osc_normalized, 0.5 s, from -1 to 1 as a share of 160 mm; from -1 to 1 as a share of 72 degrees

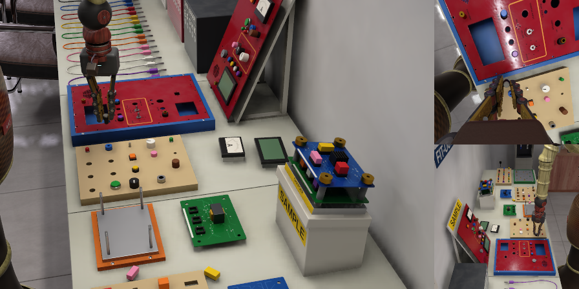R 410 158 919, 1 0 -100, 100 1 1, 15. Base. Camera 736 -1279 1744, -2 84 -54, 100 3 1

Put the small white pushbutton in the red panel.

[0.075, 0.443, -0.024, 0.000, 0.000, 0.000, 1.00, 0.000, 0.000, 0.000]
